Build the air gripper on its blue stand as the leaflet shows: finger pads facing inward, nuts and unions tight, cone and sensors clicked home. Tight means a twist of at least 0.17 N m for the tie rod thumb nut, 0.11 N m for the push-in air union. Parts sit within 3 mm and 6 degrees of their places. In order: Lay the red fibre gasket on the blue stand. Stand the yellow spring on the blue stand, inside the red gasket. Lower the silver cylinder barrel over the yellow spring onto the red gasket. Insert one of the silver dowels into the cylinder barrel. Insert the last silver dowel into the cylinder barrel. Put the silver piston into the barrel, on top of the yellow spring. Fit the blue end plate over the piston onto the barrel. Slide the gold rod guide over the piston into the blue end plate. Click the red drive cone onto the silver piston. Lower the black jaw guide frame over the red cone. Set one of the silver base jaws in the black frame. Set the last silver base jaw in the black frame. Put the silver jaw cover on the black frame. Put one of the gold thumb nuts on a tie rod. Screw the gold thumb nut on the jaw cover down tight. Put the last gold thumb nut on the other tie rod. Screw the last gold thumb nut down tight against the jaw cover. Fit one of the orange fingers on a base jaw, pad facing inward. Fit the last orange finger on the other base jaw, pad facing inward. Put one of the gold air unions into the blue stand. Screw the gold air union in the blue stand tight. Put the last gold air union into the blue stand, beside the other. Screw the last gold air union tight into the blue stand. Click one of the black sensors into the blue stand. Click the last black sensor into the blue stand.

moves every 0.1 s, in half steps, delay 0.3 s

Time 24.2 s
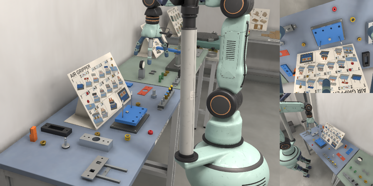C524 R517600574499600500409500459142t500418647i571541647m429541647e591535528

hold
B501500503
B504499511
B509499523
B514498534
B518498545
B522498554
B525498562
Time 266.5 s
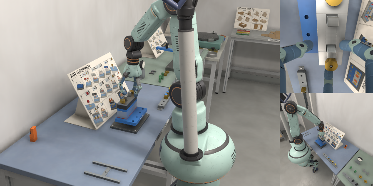C524 R496654592497600494436503577060t500466646i529517646m461524648e542536546

R465522518m501505500
R498530506
R522520505
R529508508
R530502502m495499501
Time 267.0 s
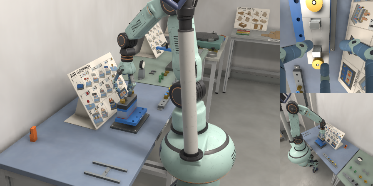C524 R488652593498600493436504577051t500466646i529517646m471514646e539537549

R531502490m492495502
R526500476m491492502
R518496469m495487501
R508482475m502484499
R491468491m509487498
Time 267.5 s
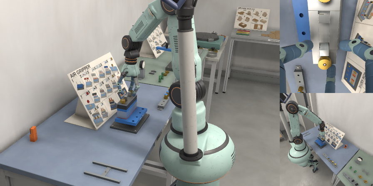C524 R494655594497600494436503577055t500466646i529517646m472528646e540537548

R463478511m509494498
R445500524m504501499
R465522518m502504500
R500530506
R522520505m500503500
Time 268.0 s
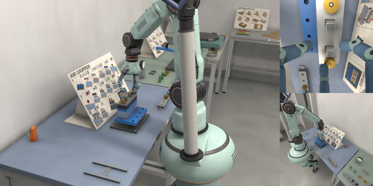C524 R493650591497600494436503577052t500466646i529517646m469512646e543536546

R531508508
R532504502m495499501
R531502490m492495502
R526500476m491491502
R518496469m494486501
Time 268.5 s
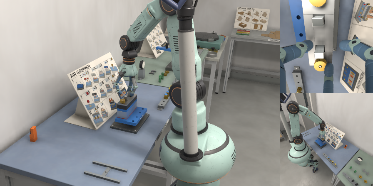C524 R491655594497600494436503577050t500466646i529517646m477522645e539537550

R506482476m502484499
R491468491m508488498
R465478510m507495498
R445498524m504502499
R465520518m502504500
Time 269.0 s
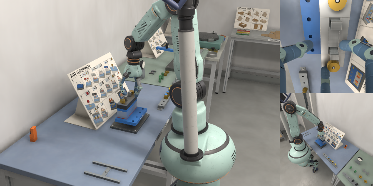C524 R496653590497600494436503577056t500466646i529517646m464517648e543536545

R500530506
R522522505m500502500
R529510508m498500501
R532504502m494499502
R531502490m493498502
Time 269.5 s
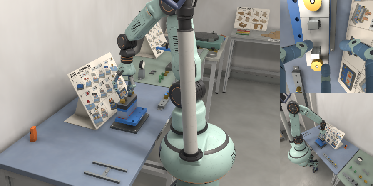C524 R489654593498600493436504577051t500466646i529517646m472517646e538537550

R526500476m492494502
R520498469m492489501
R512484475m493483501
R501470486m496475500
R474480502m501472499
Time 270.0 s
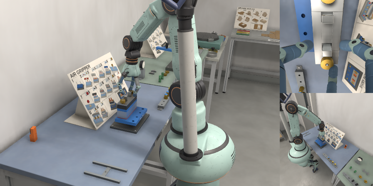C524 R494654593497600494436502576057t500466646i529517646m475533646e541536547

R447500518m507481497
R463520518m504499499
R501530508m503505500
R524520504m500504501
R530516506m497506504
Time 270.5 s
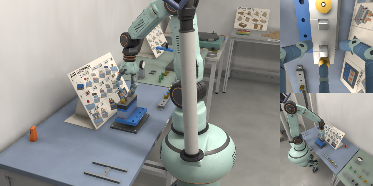C524 R490651592498600494436503577052t500466646i529517646m467511646e540537548

R528514500m493506505
R529512490m487506507
R526510476m483507508
R520506471m478504509
R510492475m475499508
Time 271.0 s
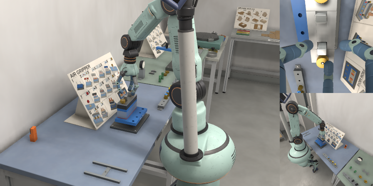C524 R492654595497600494436503577044t500466646i529517646m484516641e540537549

R503480486m474493507
R502484496m480494504
R500494500m495494500
Rm508495497
Rm511496497
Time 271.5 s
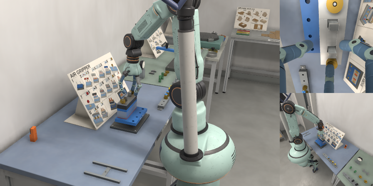C524 R495651590497600494436503577057t500466646i529517646m466523649e545536544

Rt500504500i496498500m511497498
R500500506502494500500m507498499
R501502514504486500500t500504500i496498500m506498499
R502502524504478500500t500504500i496498500m505497499
R500504530506472500500t500504500i497498500m505497500
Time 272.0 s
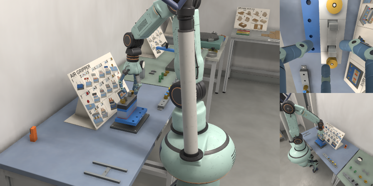C524 R495650590497600493436504577052t500467646i529517646m469517647e545536544

R500504532506468498500i496497499m504497499
R502504530506470498500i499499500m502499500
R501510522506478500500t500505499i493496498m506497498
R501518512504488500500t500499500i501500500m500501500
R500522504t500499501m499501501
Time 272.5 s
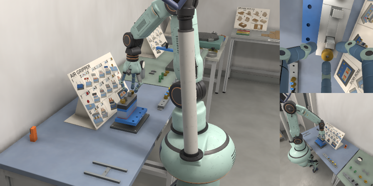C524 R496651596499600497421501561037t500473646i523513646m477513646e542536546

R500522500t500498501i503502501
R500514500
hold
hold
Rt500505500i496498500m504497500
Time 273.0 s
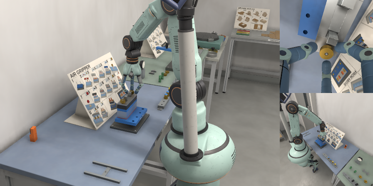C524 R496655600500600500415500553035t500474647i522512646m478513646e539537550

hold
Rt500505500i496498500m505497500
Rt500505500i496498500m505497500
Rt500505500i496498500m505497500
Rt500505500i496498500m501500500
Rt500501500i496498500
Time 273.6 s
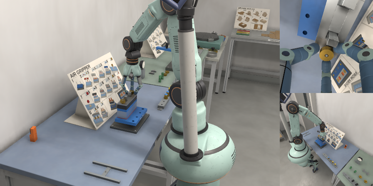C524 R496656600500600500415500553027t500479647i519511646m481511647e539537550

Rt500504498i497498498m506496497
Rt500509495i490494494m514492493
Rt500512494i487492492m517490491
Ri488493493m516491492
hold
R498500498500504500500
R498500498500510500500
R500500500500516500500i487493493
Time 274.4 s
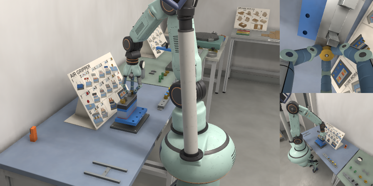C524 R496656600500600500415500553019t500483646i515509646m484509647e539537550

R500500500500524500500t500513494i485492492m518490490
R498500498500530500500t500514493i483491490m518489489
R498500498500534500500t500515493i481491490m519488489
R498498498500536500500m518487489
R498498498500538500500i481492490
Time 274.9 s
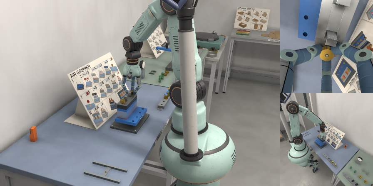C524 R496656600500600500422500562018t500483646i516508646m485509647e539537550

R498500500500538500500
R498500500500536500500
R500498500500534500500t500510495i486499494m511487492
R500498500500526500500t500511495i484500494m511485492
R500500500500516500500t500512494i482500492m513483490
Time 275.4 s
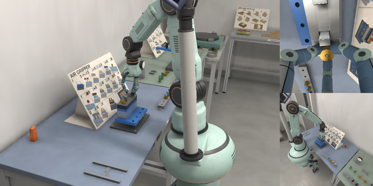C524 R496656600500600500446500584018t500484646i516506646m486511647e539537550

R500500500500508500500t500514493i480498490m515482489
Ri479498490m515481488
hold
Ri479499490m515481488
Rt500511495i486496493m513488492
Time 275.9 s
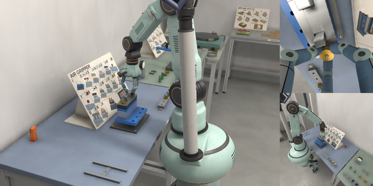C524 R496656600500600500464500593018t500484646i516506646m486511647e539537550

R500498500500490500500t500504498i494500498m504495498
R500498500500478500500t500499500i501500500m499500500
R500500500500474500500t500497500i503502500m497501500
R502500500500476500500t500496500i503502500m497502500
R502500500500476500500
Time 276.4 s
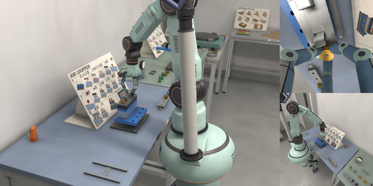C524 R496656600500600500462500592018t500484646i516506646m486511647e539537550

R500500500500472500500
R500500500500458500500t500499500i500502500m499499499
R500500500500448500500t500499500i500502500
R500500500500452500500i500502501m499498500
R500500500500460500500t500505500i496499501m503496500
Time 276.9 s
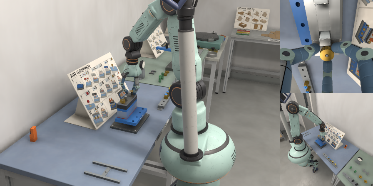C524 R496656600500600500440500580027t500479647i519508646m482513647e539537550

R500500500500478500500t500505500
Rt500505500i495498500m504497500
Rt500505500i499500500m500500499
R500500500498500500500t500503498i494497497m505497497
Rt500509495i487493493m513493493
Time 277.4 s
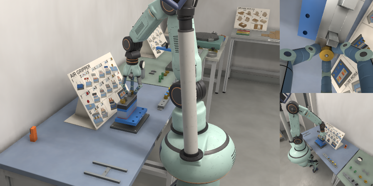C524 R496656600500600500415500553023t500482647i517509647m483510647e539537550

R500500500500500500500t500513492i480489488m520488489
R500500500t500510495i486492492m514492493
Rt500509496
R500498500500502500500i486493493
R500498500500506500500
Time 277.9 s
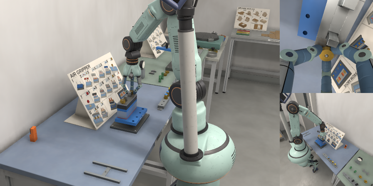C524 R496656600500600500415500552019t500484646i515508646m484510646e539537550

R500500500500510500500
R500500500500516500500
R500498500500524500500
R500498500500530500500
R500500500500534500500t500511494i483493491m513489492
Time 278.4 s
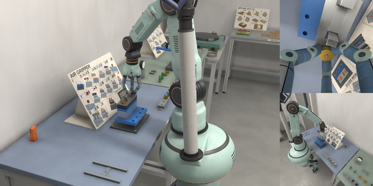C524 R496656600500600500417500556019t500484646i515508646m484510646e539537550

R500500500500538500500t500513494i481493490m514487491
R500498498500538500500t500514493i479493488m515485490
R500498498502536500500i478493488
R500500500502534500500m515484490
R500498500500534500500m514484490
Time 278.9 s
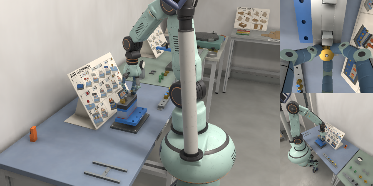C524 R496656600500600500436500577019t500484646i516507646m486511646e539537550

R500498500500526500500
R500500498500518500500
Ri477495488m513483490
hold
hold
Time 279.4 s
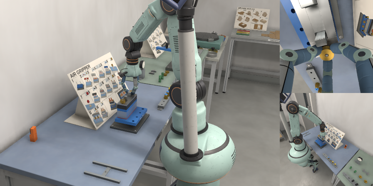C524 R496656600500600500461500592019t500484646i516506646m486511646e539537550

R500498500500490500500t500507497i488497495m508492496
R500498500500478500500t500501500i500499500m501500500
R500500498500476500500t500498500i502501500m498501500
R500500498500476500500t500496500i503502500m497502500
R500500500500474500500
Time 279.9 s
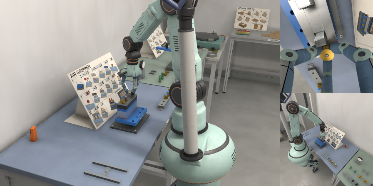C524 R496656600500600500462500592019t500484646i517507646m486511646e539537550

R500500500500470500500
R500500500500460500500i501501500m499499500
R500500500500450500500t500499500i500502500
R500500500498450500500m499499500
R500500500498462500500t500504500i494499500m503496500
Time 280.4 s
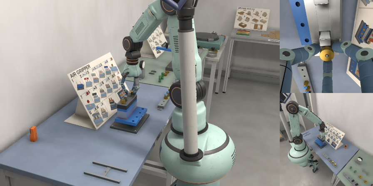C524 R496656600500600500440500580027t500479646i520509647m483513646e539537550

R500500500500478500500
Rt500504500i495498500m504497500
R500500500t500499500i495497500m500499500
Rt500505498i493496496m507495496
Rt500511495i486492492m514492492
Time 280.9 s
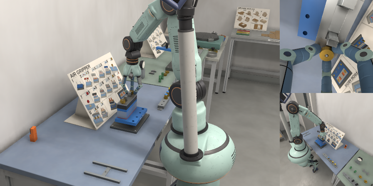C524 R496656600500600500415500553022t500481647i517509647m483510647e539537550

Rm515492492
R500500500500502500500
R500500500500504500500
R500500500500510500500
R500500500500518500500
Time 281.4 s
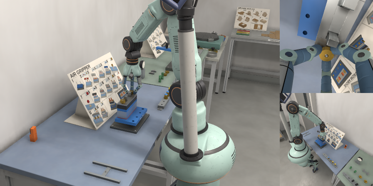C524 R496656600500600500415500552019t500483646i515508647m484509646e539537550

R500498500500524500500
R500498500500530500500
R500500500500534500500i486495492m512490493
R500500500500536500500
R500498500500536500500i484498493
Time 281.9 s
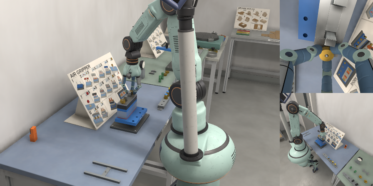C524 R496656600500600500424500565018t500483646i515506647m485510646e539537550

R500498500500536500500t500510495i482498492m512487492
R500498500500536500500t500512494i480498490m513484490
R500498500500534500500t500513493i478498489m514482489
R500498500502524500500i477499489m514481489
R502498500502516500500i477500490m513480489
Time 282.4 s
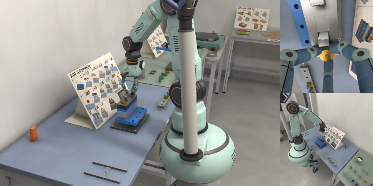C524 R496656600500600500450500586018t500484646i516504646m487513646e539537550

R502498502500510500500i477501489
Rt500512494m512479489
hold
Ri476503489m512478489
R502498500500498500500t500510496i482499492m512486492
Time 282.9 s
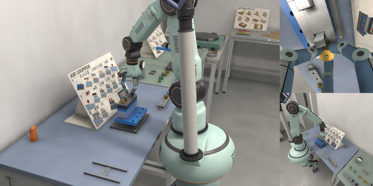C524 R496656600500600500465500594017t500484645i516504646m487513646e539537550

R502498500500490500500t500503499i494500498m503494498
R502498500500480500500t500499500i501500500m499501500
R502498500500476500500t500497500i503502500m497501500
R500500500500476500500t500495500i504502500m496502500
R500500502500482500500t500493500i505506500m493501500
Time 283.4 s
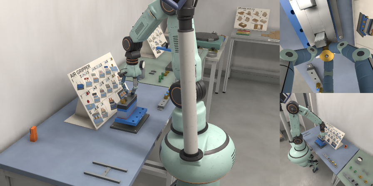C524 R496656600500600500459500591019t500484646i517504646m486513646e539537550

R500500502500490500500i503506500m495499500
R500500500500496500500i502505500
R500500498500498500500i500503500
Rm499499500
R500500500
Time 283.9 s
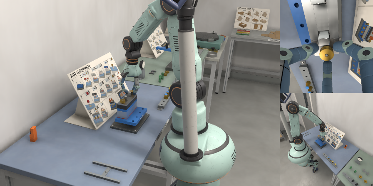C524 R496656600500600500445500584033t500476646i522510646m480514646e539537550

R500498500
R500486500
R500472500t500496500i504503500m496502500
R500466500
R498464500i503502500
R492460497500494500500
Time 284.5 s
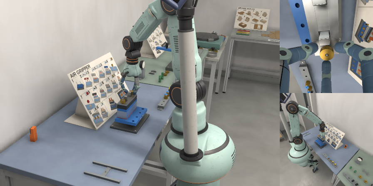C524 R496654600500600500445500583033t500475646i522512646m479512646e540537549

R479458489500486500500
R454456473498472500500
R429454461498458500500
R417460453500448500500
R410470450500444500500
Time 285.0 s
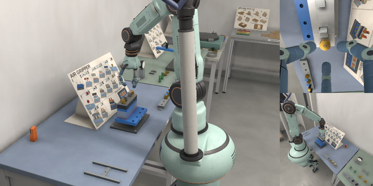C524 R494644598500600500441499581042t500471646i525514646m475514646e544536544

R408476448498444500500
R406480448498442500500
R406482448498442500500
R406484446498442502500
R408488446498442502500
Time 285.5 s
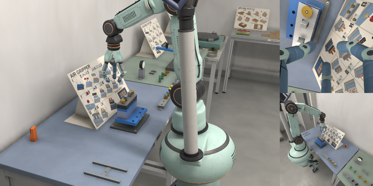C524 R472634586500600501411500545042t500471646i525515646m475515646e540537546

R406490448498442502500
R406490448498442500500
R406490446498442500500
R408494448498442502500
R406498448498442502500
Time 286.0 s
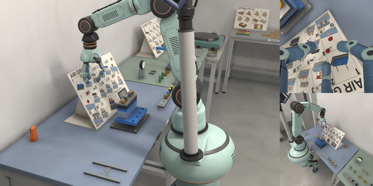C524 R447629572500600500400500493042t500471646i525515646m475515646e526541549

R406504448498442502500
R406512446498442502500
R408520446498444502500
R412530450500446502500
R417544453500448502500
